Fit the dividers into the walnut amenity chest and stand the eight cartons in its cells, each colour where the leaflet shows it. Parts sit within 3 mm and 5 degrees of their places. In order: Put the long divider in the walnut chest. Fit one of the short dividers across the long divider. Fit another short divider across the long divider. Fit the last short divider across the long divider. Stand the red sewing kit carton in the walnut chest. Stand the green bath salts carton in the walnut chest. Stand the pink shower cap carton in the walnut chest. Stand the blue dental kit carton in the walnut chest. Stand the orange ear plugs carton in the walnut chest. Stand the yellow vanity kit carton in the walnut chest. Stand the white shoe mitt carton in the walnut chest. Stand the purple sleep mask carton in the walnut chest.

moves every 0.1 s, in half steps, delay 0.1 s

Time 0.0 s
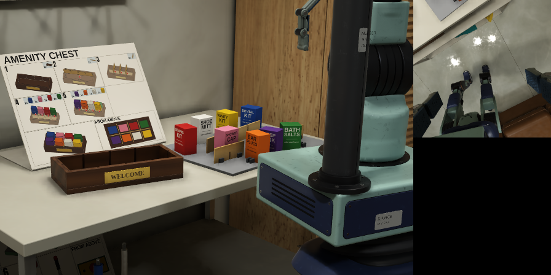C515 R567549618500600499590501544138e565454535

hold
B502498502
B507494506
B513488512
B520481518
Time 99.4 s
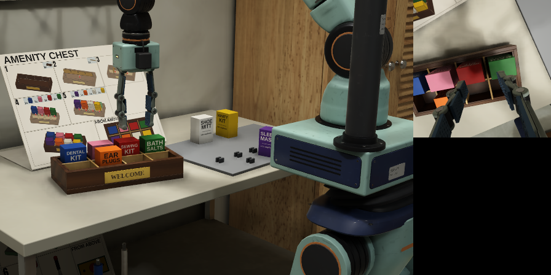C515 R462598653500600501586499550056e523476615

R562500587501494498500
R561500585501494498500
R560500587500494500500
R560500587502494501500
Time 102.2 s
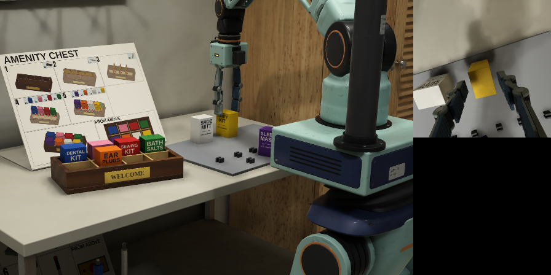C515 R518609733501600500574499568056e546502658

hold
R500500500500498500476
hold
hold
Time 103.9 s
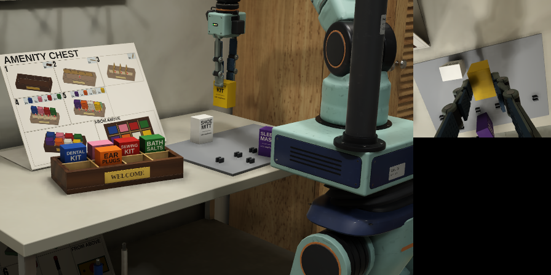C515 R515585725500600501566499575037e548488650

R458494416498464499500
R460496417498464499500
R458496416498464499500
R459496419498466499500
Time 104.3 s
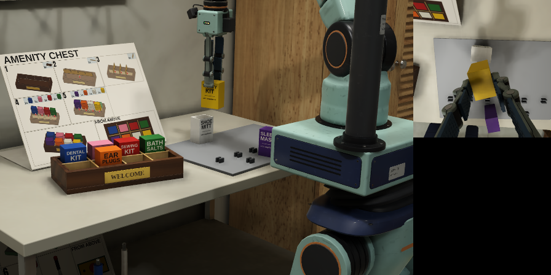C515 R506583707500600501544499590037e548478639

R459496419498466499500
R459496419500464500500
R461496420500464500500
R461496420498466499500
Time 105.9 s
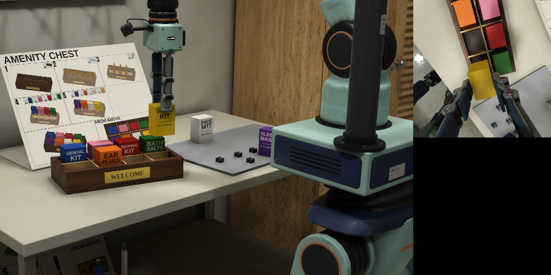C515 R476586645501600500455500589037e542466616

R500500500
hold
R499504502
R500522500
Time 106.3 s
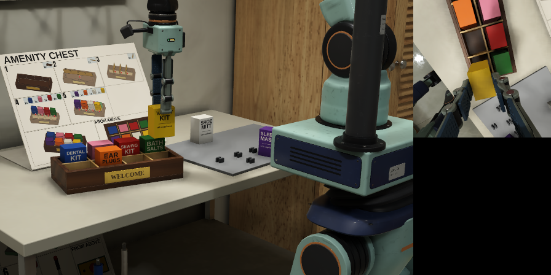C515 R476587645500600501455500589037e542466616

R499544497497500501500
R499560497
R500564500
R501562498
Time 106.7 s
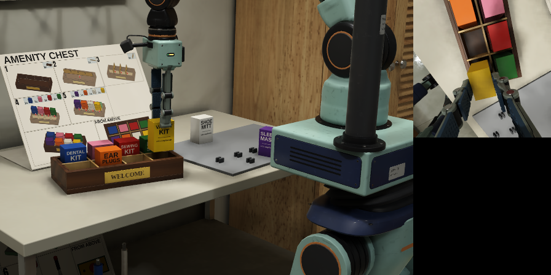C515 R475597645500600499455501589037e538469620

R499554497
R498544499
R499530502
R502516501
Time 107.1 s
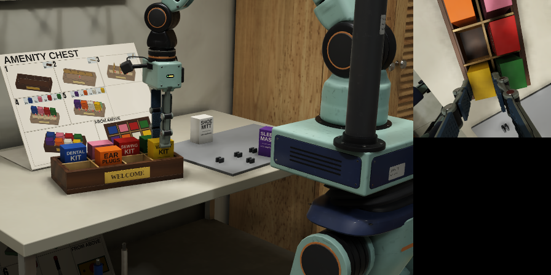C515 R475608645500600499455501589037e533474624

hold
hold
R500500500
hold
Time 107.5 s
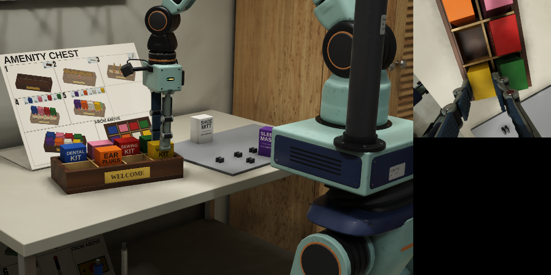C515 R475609645500600500455500589037e532475624

hold
hold
R500500500500500500510
R500500500500500500503
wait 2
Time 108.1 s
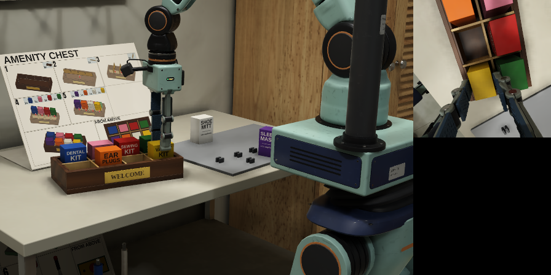C515 R475608645500600499455500589042e532475624

hold
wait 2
R500480500
R501458503
R509442521500498500500
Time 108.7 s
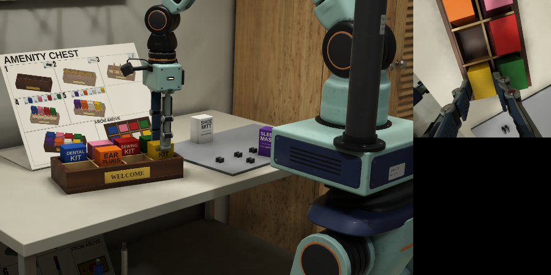C515 R475607645500600499455501589040e533474624

R517444543500494500516
R524466570500492500500
R530490587500492500500
R532502597500490500500
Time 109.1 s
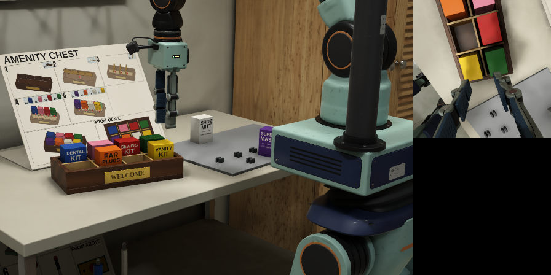C515 R479596653500600500452500588048e540470624

R535502596500490500500
R535502596501490498500
R533502595503490499500
R531502594502490501500
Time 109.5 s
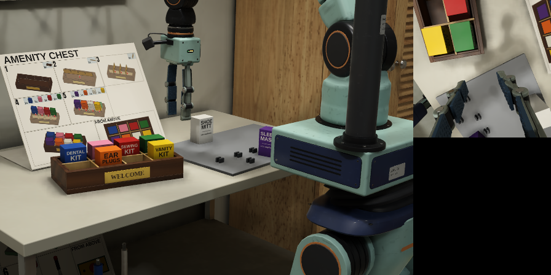C515 R486597674500600499445501584056e544475633

R533500595502490501500
R535502596503492499500
R536502594503492499500
R533502591500490500500
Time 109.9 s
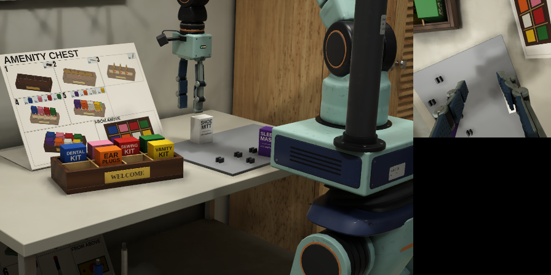C515 R493597695500600499439500579056e547482643

R529502583500492500500
R522502563502494501500
R515500543
R506498522503498499500
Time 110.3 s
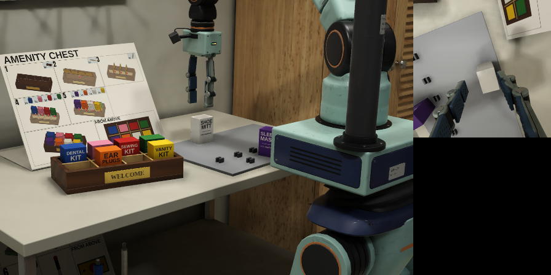C515 R499597712500600499434501576056e549490651

R501500507
hold
hold
R500518500
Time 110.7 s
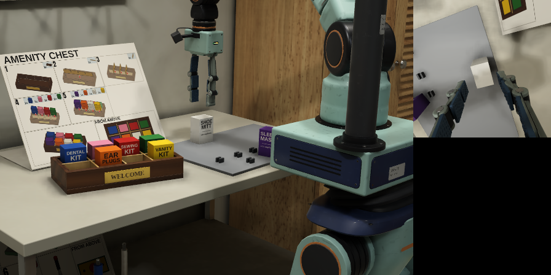C515 R500597715500600500434500575056e549491652

R500536500
R500542500
R500536500501500503500
R500534500
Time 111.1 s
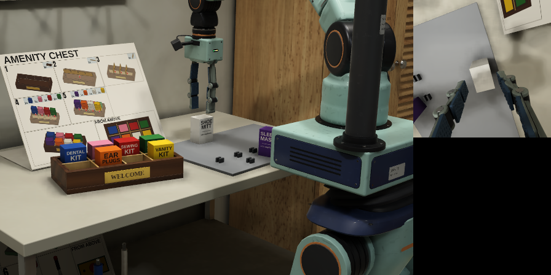C515 R500602715500600500434500575056e549494654

R500530500
R500516500
R500504500
R500500500
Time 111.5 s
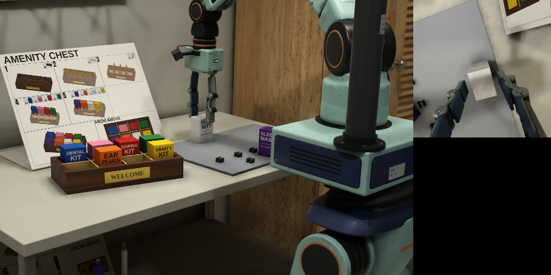C515 R500609715499600500434500575056e548496655

R500500500500500500477
hold
hold
hold
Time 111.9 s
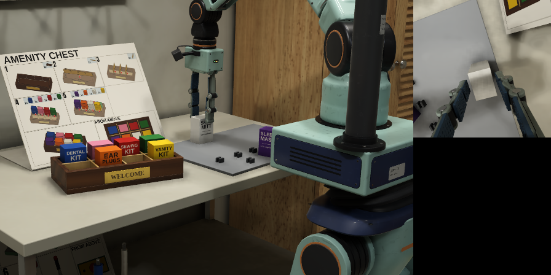C515 R500609715499600500434499575043e548496655

hold
hold
R500500500500500500495
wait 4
R500478500
R498452499
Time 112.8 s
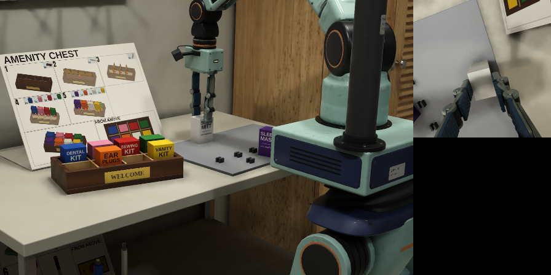C515 R500609715499600500434499575037e548496655

R498428495
R493418486
R480430460499504497500
R465452432499506497500
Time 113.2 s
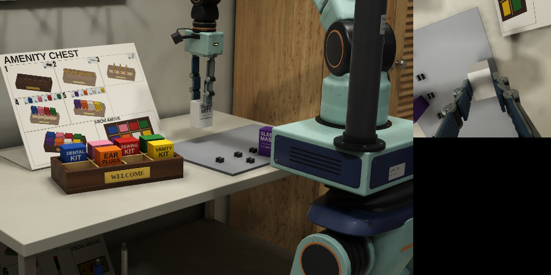C515 R499596714499600501434499575037e550489651

R454474415500506500500
R454484411500508500500
R456488409498508499500
R454488411498508499500
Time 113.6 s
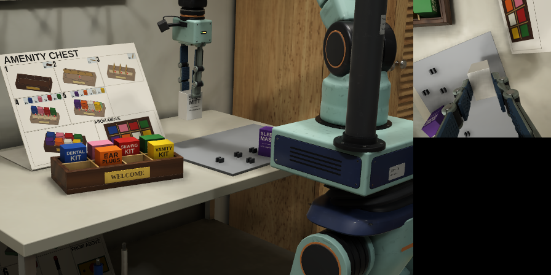C515 R491588697500600501438499578037e547480641

R453488408498508499500
R454488411498508499500
R454488411498508499500
R454488411498508499500
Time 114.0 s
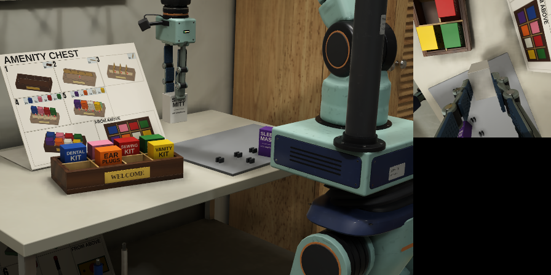C515 R481585677500600501443499582037e543474631

R455488409498508499500
R454488411498508499500
R454490411498508499500
R454490411500508500500
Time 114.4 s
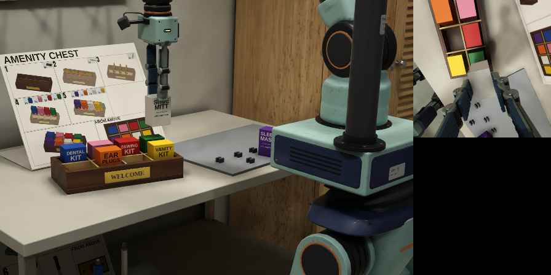C515 R471583658501600501448500585037e539470623

R457496414499508502500
R463506425497508501500
R477522454
R488530480
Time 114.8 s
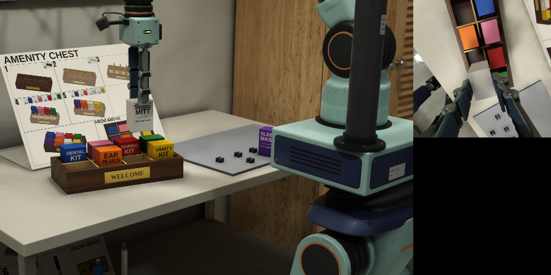C515 R462582640501600501454500589037e534469616

R497522497
hold
hold
hold
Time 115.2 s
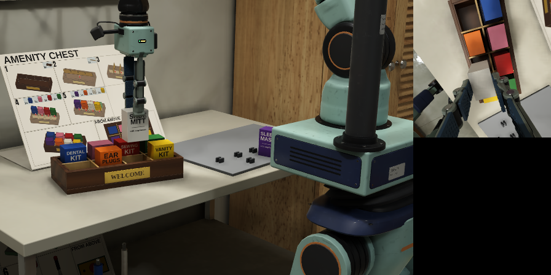C515 R461587637501600500454501589037e532471617

R500522500
R501546498502502501500
R500560500
R500560500
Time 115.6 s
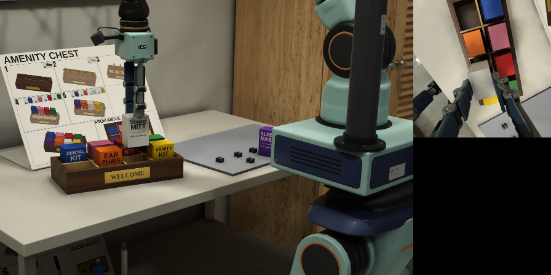C515 R461591637501600500454500589037e530472618

R500560500
R500554500
R500542500
R501528498
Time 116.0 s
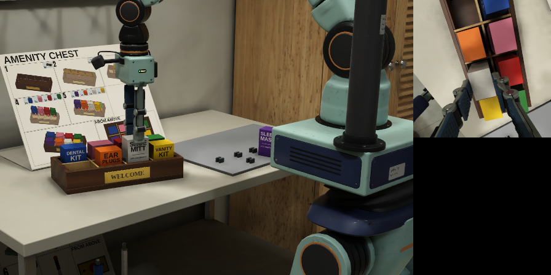C515 R461604637501600500455500589037e525477621

R500514500
hold
R500500500
hold
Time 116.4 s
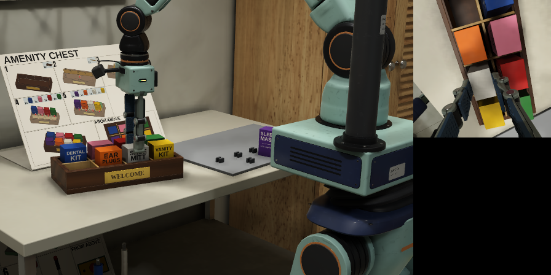C515 R461608637501600500455500589037e523479622

R500500500500500500510
R500500500500500500503
hold
hold
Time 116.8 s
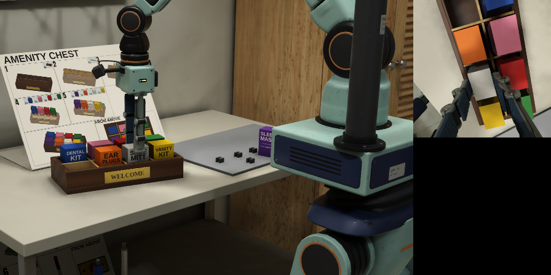C515 R461608637501600501455500589040e523479621

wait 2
R500478500
R504456501
R519442512500506500500
R540444523500514500516
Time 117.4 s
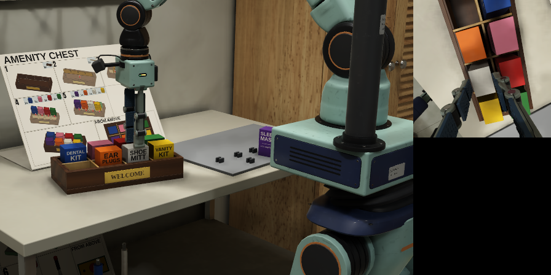C515 R461603637501600501455500589040e526477620

R565464537500522500500
R583490546500528500500
R586502549498530499500
R588502550498530499500
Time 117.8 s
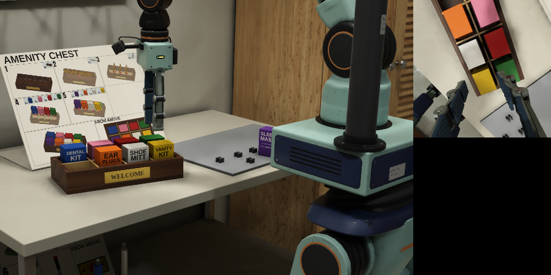C515 R474596644500600501469499595056e536469618

R589502553500530500500
R590502551500532500500
R590502551501532498500
R588500550501532498500
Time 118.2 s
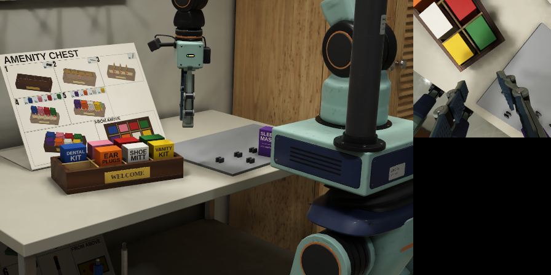C515 R493596655500600500492500600056e546466619

R588500550500530500500
R588502550498530499500
R590502551499532497500
R588502548501532498500
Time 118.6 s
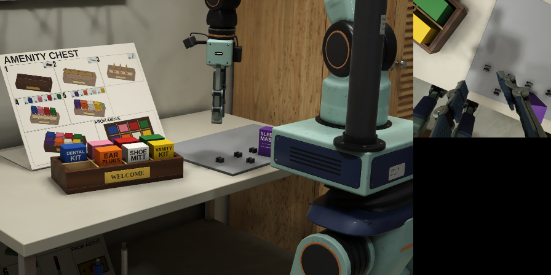C515 R512596666500600500515500599056e553464620

R588502548500530500500
R588502550500530500500
R584502549501528498500
R579500545501526498500
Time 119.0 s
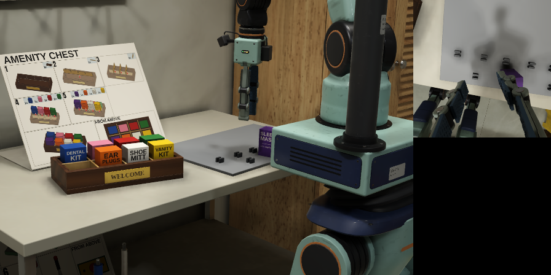C515 R531597677500600499538501593056e559464623

R560500533500520500500
R540500523500514500500
R521500513
hold
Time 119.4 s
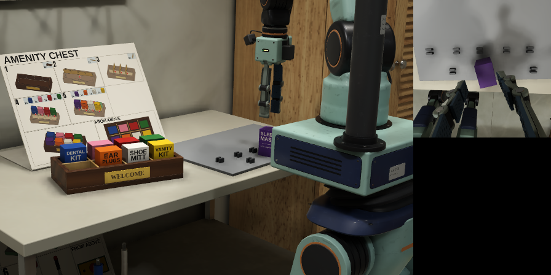C515 R543597684499600499551501586056e563465625

hold
hold
R498518499503502499500
R498538499
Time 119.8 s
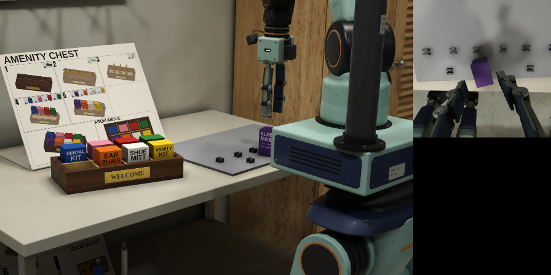C515 R545597685500600499552501585056e563465626

R498544499
R500540500
R500536500
R500530500
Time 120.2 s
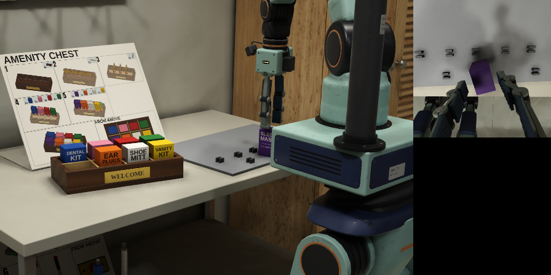C515 R545605685500600500553500585056e561468631

R500518500
hold
hold
R500500500500500500477
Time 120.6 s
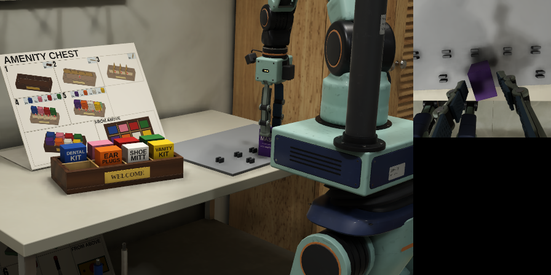C515 R545610685500600500553499585056e561470633

hold
hold
hold
hold
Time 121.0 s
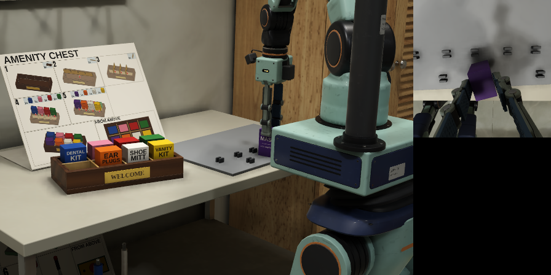C515 R545610685500600500553499585038e561470633

hold
R500500500500500500495
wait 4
R500474500
R500446500
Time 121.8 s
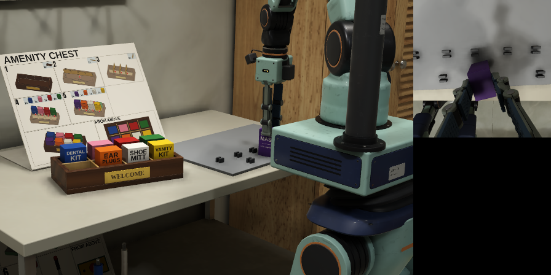C515 R545609685500600500553500585037e561470633

R498418499
R491404494500498500500
R466410482500492500500
R440432467498484499500
